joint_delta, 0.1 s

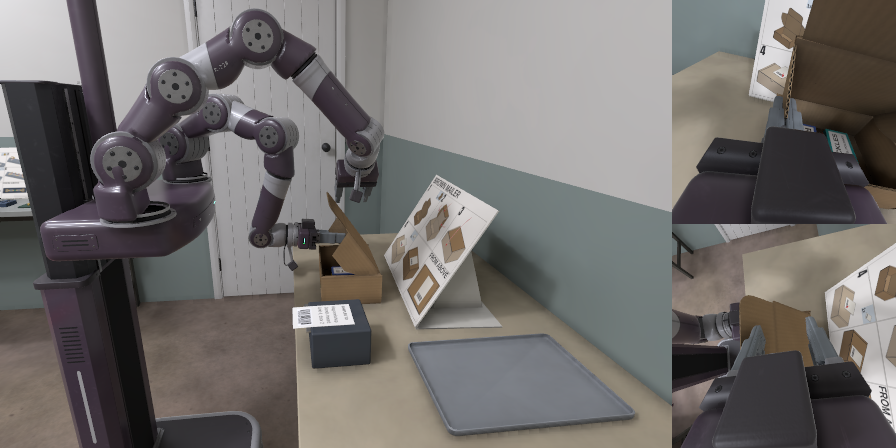R joints -7 38 9 90 -122 -55 56, 506 20 242, -1 70 -71, 100 0 0, 60. L joints -27 60 36 104 29 -103 10, 488 92 105, 99 3 -10, 3 -100 1, 6. Torso joints 746. Base. Camera 347 -927 459, 12 95 -29, 99 -13 0

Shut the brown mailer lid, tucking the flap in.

R499487525533533524450500 L500502499497502500500494 B500500500
